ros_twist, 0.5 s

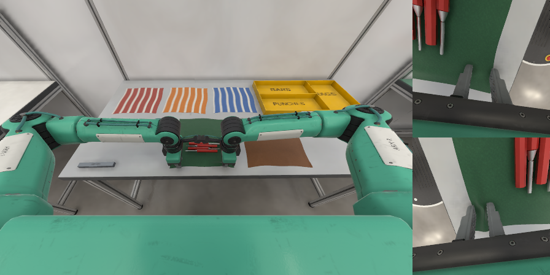R 414 -82 813, 0 1 -100, 100 0 0, 19. L 414 118 813, 0 0 -100, -100 -2 0, 29. Base. Head 0 52. Camera 129 0 1353, 61 0 -79, 0 -100 0

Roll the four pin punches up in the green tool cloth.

right_twist: {linear: {x: 0.007, y: 0.000, z: 0.001}, angular: {x: 0.00, y: 0.00, z: 0.00}}
right_gripper: {position: 0.011}
left_twist: {linear: {x: 0.007, y: 0.000, z: 0.000}, angular: {x: 0.00, y: 0.01, z: 0.00}}
left_gripper: {position: 0.022}
cmd_vel: {linear: {x: 0.000, y: 0.000}, angular: {z: 0.000}}
head: {pan: 0.00, tilt: 0.00}
